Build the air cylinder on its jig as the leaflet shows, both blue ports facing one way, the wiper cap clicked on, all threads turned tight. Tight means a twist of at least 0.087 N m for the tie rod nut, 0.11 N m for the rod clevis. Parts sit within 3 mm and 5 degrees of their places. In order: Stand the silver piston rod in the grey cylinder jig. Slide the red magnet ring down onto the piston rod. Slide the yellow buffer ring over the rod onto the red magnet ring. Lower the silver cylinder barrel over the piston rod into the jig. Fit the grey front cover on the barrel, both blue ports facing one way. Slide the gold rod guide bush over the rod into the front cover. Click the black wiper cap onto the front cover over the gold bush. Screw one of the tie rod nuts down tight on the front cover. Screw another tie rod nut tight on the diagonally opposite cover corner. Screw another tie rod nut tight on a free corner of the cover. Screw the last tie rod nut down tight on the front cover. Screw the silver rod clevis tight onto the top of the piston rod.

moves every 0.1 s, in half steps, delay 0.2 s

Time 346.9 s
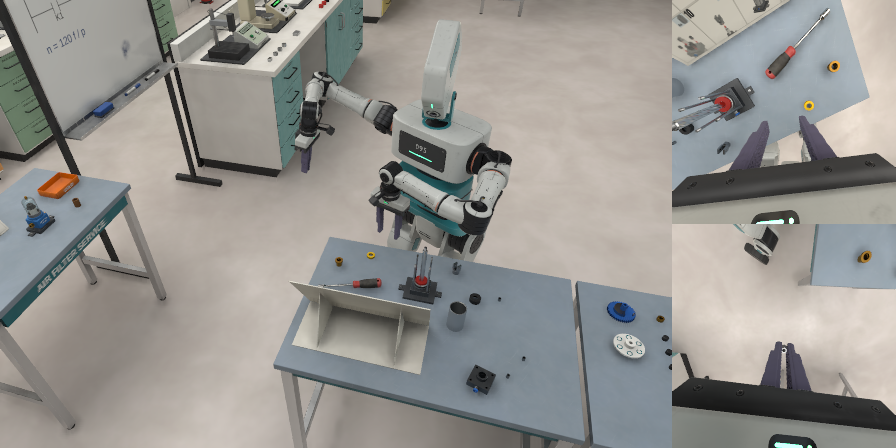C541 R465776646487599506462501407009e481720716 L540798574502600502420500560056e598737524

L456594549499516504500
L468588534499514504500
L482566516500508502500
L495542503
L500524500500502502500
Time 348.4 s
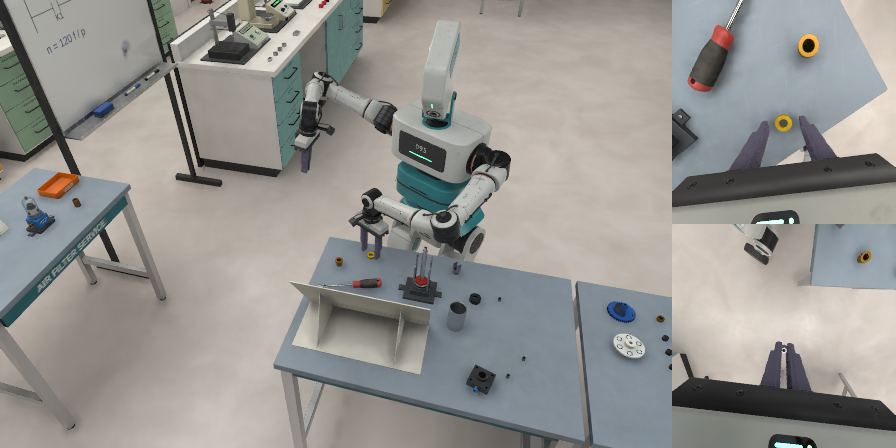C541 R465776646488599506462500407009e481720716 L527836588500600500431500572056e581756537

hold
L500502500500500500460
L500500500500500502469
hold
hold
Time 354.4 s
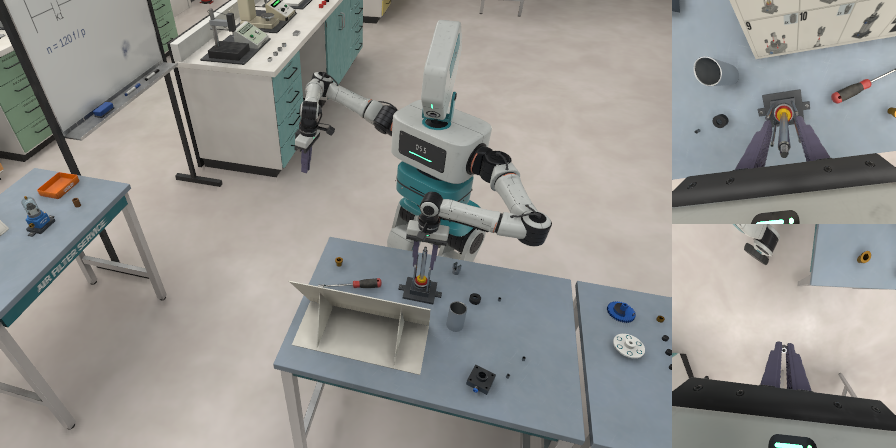C541 R465776646488599506462501407009e481720716 L569802541499600500404500528045e640742517

L506414491500494498500
L513440478500488498534
L534472448502478500500
L553500420502468500500
L563528404500464498500
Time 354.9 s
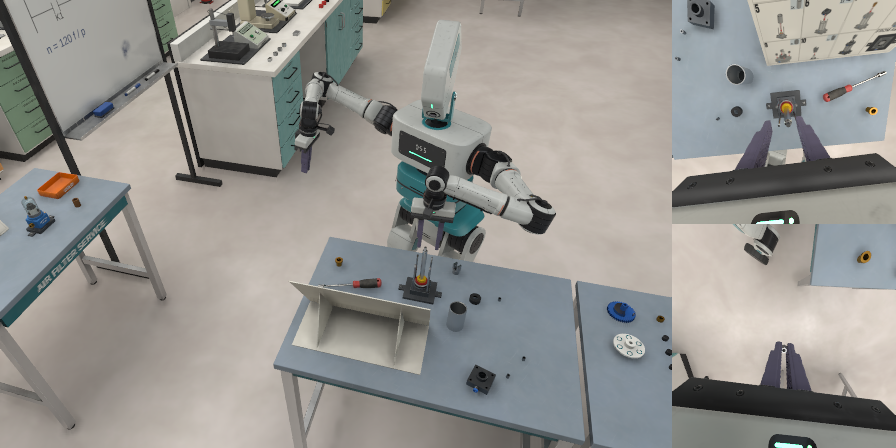C541 R465776646488599506462500407009e481720716 L571779537500600500402500522045e640732517

L562548401499464498500
L558564407498466500500
L556576416498470500500
L544586434498474500500
L529586455498480500500
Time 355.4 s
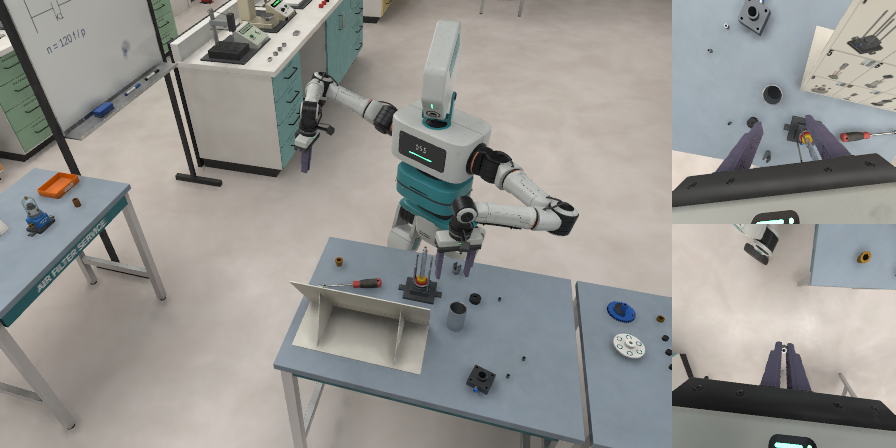C541 R465776646488599505462500407009e481720716 L588791512500600501401500489079e659738521

L514566476498490500500
L504542493
L500524500
L500514502500498500500
L500506500
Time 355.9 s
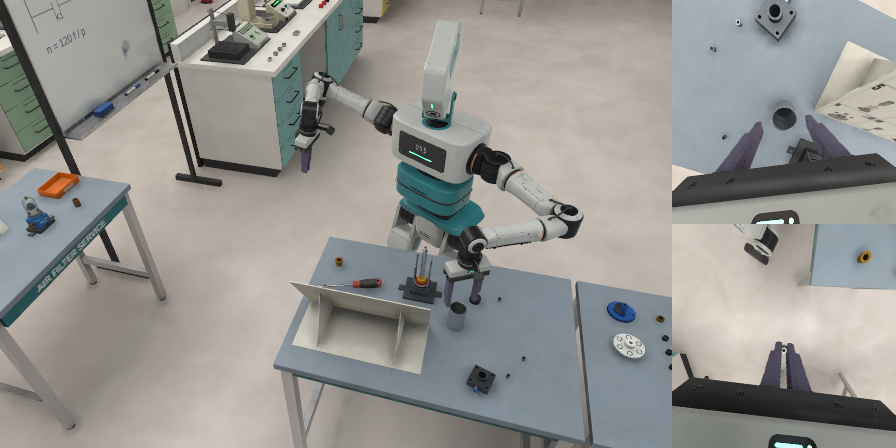C541 R465776646488599506462500407009e481720716 L593808504500600500403500477079e665742524

hold
hold
L498516501
L498532501e500496498
L500542502e500498500
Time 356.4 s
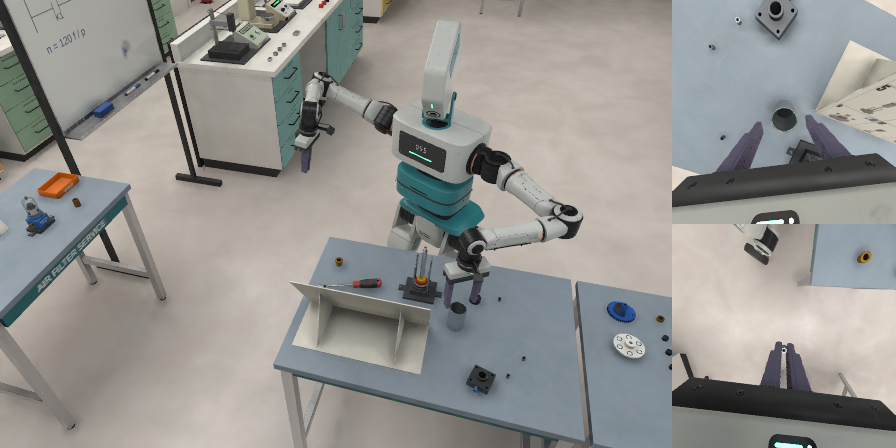C541 R465776646488599506462500407009e481720716 L593811504500600500403500476079e665743524

L500540500e500506500
L502532500e500508500
L500518500500500502460
L500510502500500502460
L500506500500500500460
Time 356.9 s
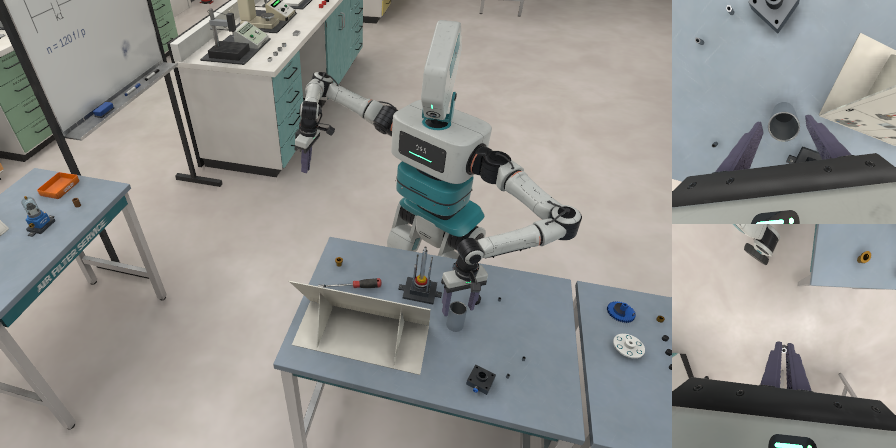C541 R465776646488599506462500407009e481720716 L593820504500600500403500476079e665744524

hold
L500500500500500500460
L500500502500500500460
L500500500500500500490
L500500500500500500490
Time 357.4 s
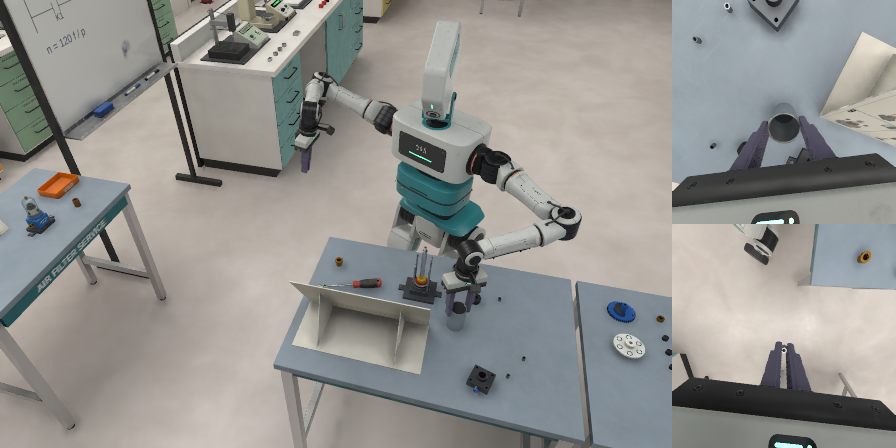C541 R465776646488599506462500407009e481720716 L593821504500600500403500476055e665744524

L500500500500500500490
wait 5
L500480500
L500454502500502500500
L497422505500504500500
L491396512500508500500
L484386525500512500500
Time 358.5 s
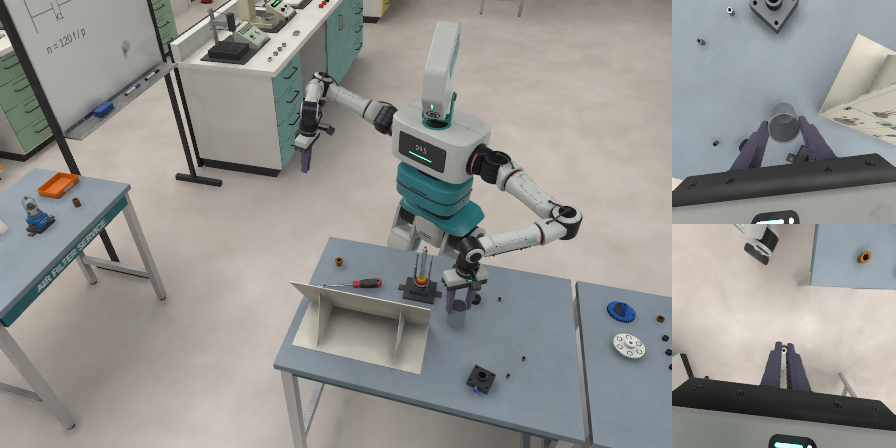C541 R465776646488599506462501407009e481720716 L593816504500600500403500477055e665743524

L475386539500516500500
L468392550500520498500
L462398559500522498500
L456404566500524500500
L453410571500526500500e439448488
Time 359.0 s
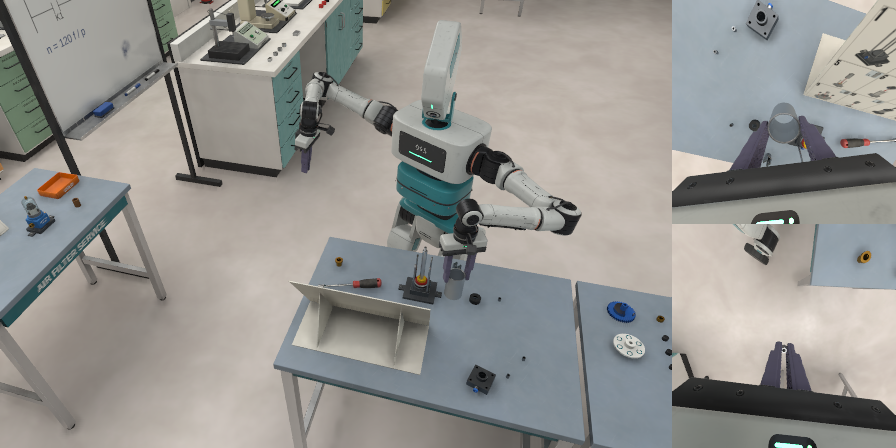C541 R465776646488599506462501407009e481720716 L588786512500600500401500489055e660737522

L449418579502528500500e443424497
L449428581502530500500e445414508
L455454572500528500500e449438509
L462480559500524500500e456468504
L478506534502516500500
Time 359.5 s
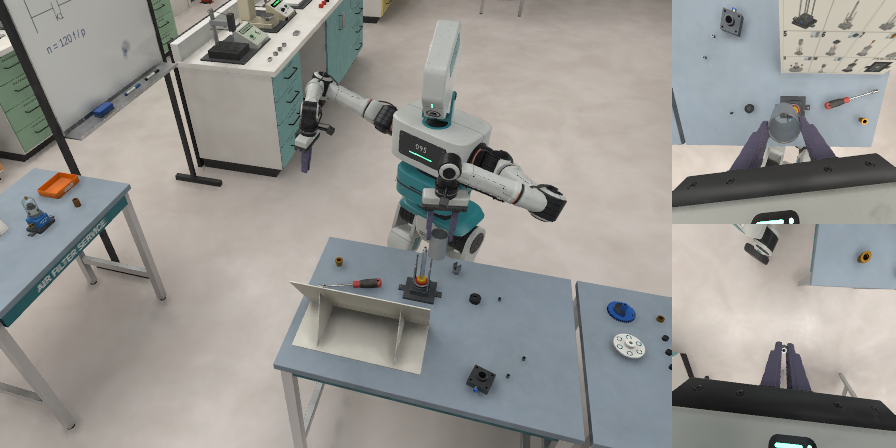C541 R465776646487599506462501407009e481720716 L575762533500600500401500515055e644720520

L491520512
L500518502501502502500
L500510500
L500504502
L500502502
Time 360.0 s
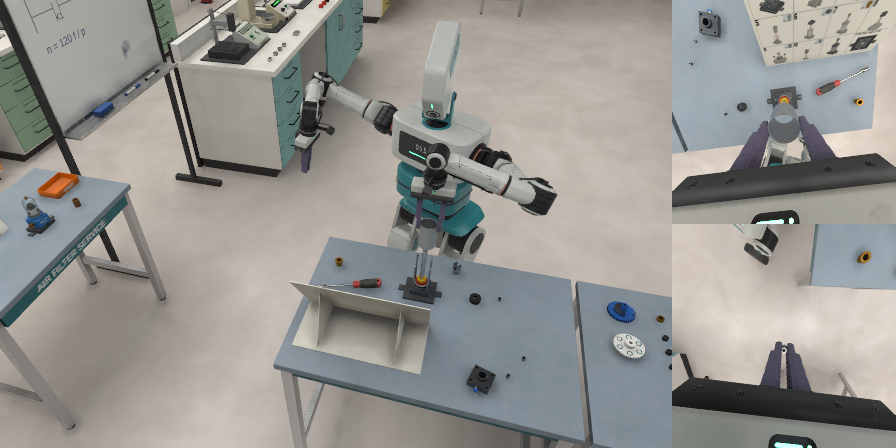C541 R465776646488599506462500407009e481720716 L569763541500600500404500528055e638717520

hold
hold
L498518500
L498538500
L500558500
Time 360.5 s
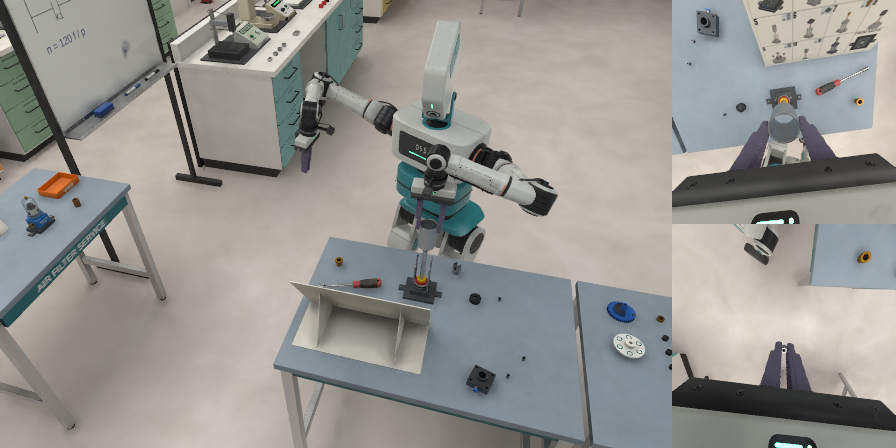C541 R465776646488599506462500407009e481720716 L569764541499600500404499528055e638718520

L500570502
L500576500
L500578500
L500580500e505528495
L500578500e503524497
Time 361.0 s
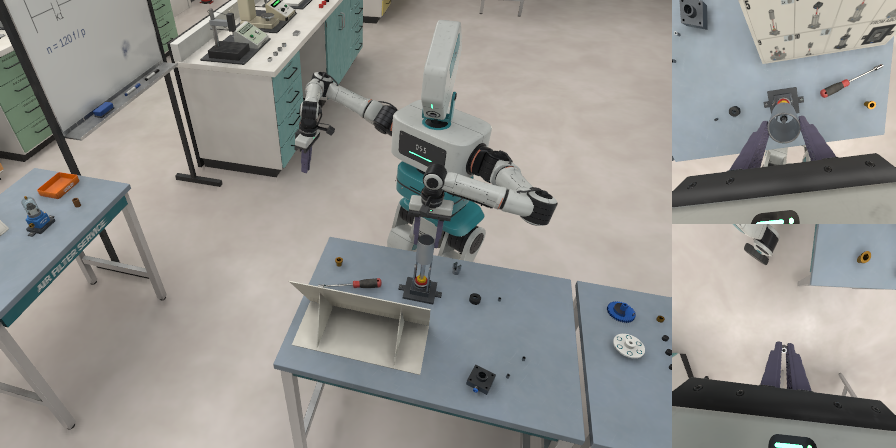C541 R465776646488599506462500407009e481720716 L569784542500600500404500528055e640727518

L500560500
L500540500500500500500
L500524500
L500514500
L500506500
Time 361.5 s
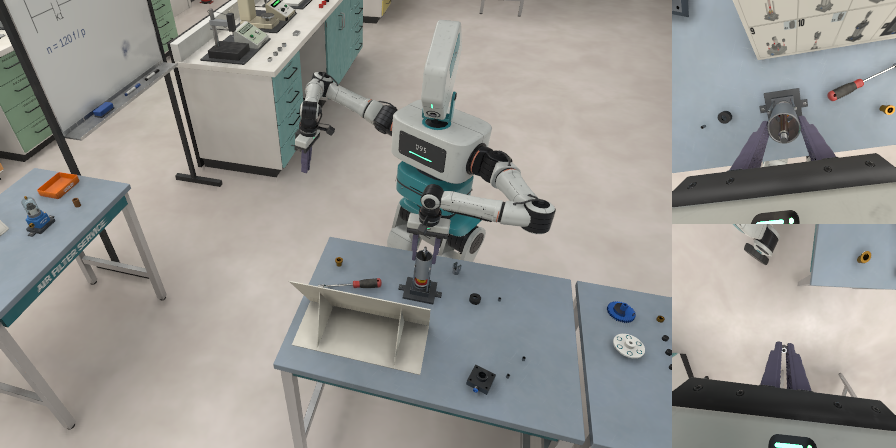C541 R465776646488599506462501407009e481720716 L569799542500600500404500528055e640731517

hold
hold
L500510500
L500522498
L500524498
